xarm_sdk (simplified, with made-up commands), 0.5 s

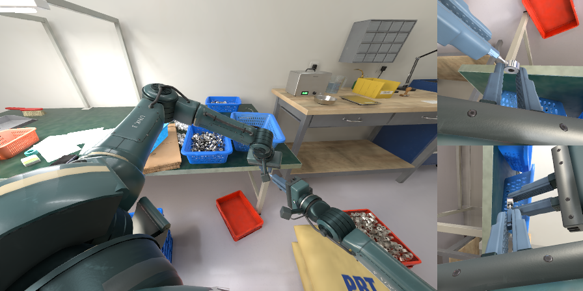R 528 147 88, 45 87 -20, -12 28 95, 7. L 558 201 87, 49 0 -87, -27 95 -16, 18. Camera 97 58 494, 63 55 -55, 65 -76 0
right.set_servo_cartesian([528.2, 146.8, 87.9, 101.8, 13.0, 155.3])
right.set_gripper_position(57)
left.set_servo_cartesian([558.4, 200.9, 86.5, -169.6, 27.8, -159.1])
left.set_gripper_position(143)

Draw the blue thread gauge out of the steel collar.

right.set_servo_cartesian([527.8, 147.0, 88.2, 109.1, -52.4, 137.5])
right.set_gripper_position(172)
left.set_servo_cartesian([558.6, 200.4, 87.1, -169.5, 27.8, -159.0])
left.set_gripper_position(2)
